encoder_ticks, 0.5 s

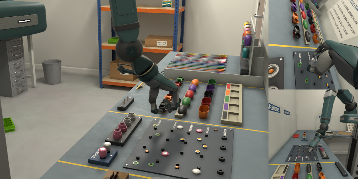R joints -49 63 108 -30 -17, 404 396 842, 16 -9 -98, 47 88 0, 8, tips 18 30 107, 18 64 108, 7 43 74. Torso joints 792. Camera 861 -394 1227, -56 77 -32, 81 59 1
1496,2767,3280,1712,1855,8,18,30,107,18,64,108,7,43,74,792

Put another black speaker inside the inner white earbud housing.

1540,2848,3024,1855,1707,8,18,30,107,18,64,108,7,44,74,792
